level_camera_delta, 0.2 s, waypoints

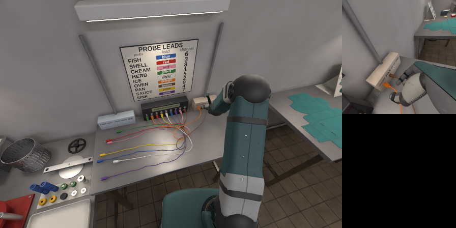R 234 684 674, -51 66 55, 86 32 40, 13, tips 15 27 124, 16 66 125, 7 44 72. Base. Head 0 48. Camera 1661, 0 74 67, 100 0 0

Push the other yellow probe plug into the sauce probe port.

R451502477501489498500t500500500i501500500m500500501 B500500500 E500499
